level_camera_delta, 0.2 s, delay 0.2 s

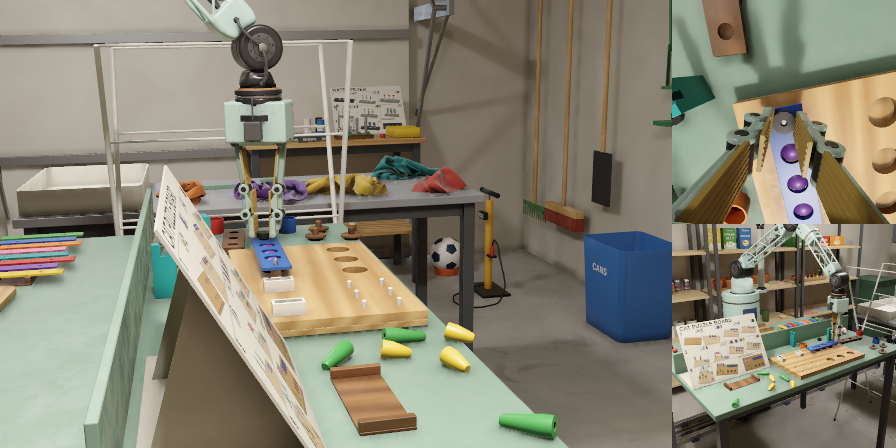R -149 314 1529, 0 100 0, 99 0 -15, 27. Base. Camera 396, 0 20 98, 100 2 0

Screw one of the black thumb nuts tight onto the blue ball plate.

R501499500500536500473 B500500500
